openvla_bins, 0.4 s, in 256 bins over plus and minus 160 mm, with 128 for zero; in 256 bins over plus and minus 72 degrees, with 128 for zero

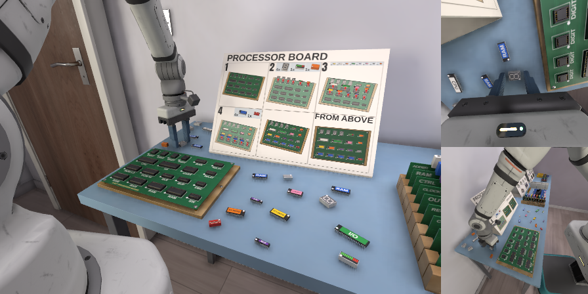R -125 -19 755, 6 90 43, -62 37 -69, 39. Base. Camera 324, -6 -90 -44

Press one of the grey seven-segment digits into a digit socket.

128 128 128 128 128 128 0 128 128 128
